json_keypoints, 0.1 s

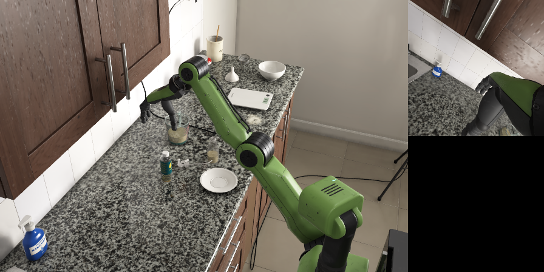R 630 -246 430, 2 3 -100, 100 -4 2, 87, tips 15 -5 124, 21 97 125, 4 99 125, -13 99 122. Camera 75 793 1202, 30 -76 -57, -93 -37 1
{"arm": {"points": [627.1, -249.1, 550.1, 576.4, -243.7, 428.9, 683.7, -247.8, 431.5], "thumb": [15.1, -4.6, 124.1], "index": [21.0, 97.0, 125.4], "middle": [4.0, 98.7, 125.3], "ring": [-12.5, 98.8, 121.7]}}

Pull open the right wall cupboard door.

{"arm": {"points": [618.8, -250.6, 576.8, 590.3, -230.4, 454.2, 674.6, -244.6, 462.4], "thumb": [15.1, 8.4, 124.2], "index": [21.0, 85.0, 125.4], "middle": [4.0, 86.7, 125.3], "ring": [-12.5, 86.8, 121.7]}}
